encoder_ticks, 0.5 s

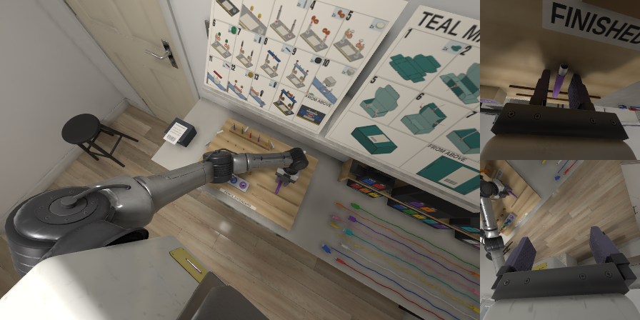R joints 114 73 -72 130 -55 115 -90, 300 -330 596, 0 0 -100, -39 -92 0, 94. L joints 42 0 -61 53 52 -91 54, 483 -17 38, -32 -5 -95, 16 -99 0, 34. Torso joints 551. Base. Head 37 69. Camera 205 34 814, 29 22 -93, 60 -80 0
3350,2877,1230,3531,1421,3358,1022,94,2531,2045,1355,2656,2638,1013,2659,34,551,0,0,2048,2469,2831

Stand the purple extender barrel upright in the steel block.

3350,2877,1230,3531,1421,3359,1022,94,2530,2045,1355,2658,2638,1012,2660,0,551,0,0,2048,2468,2831
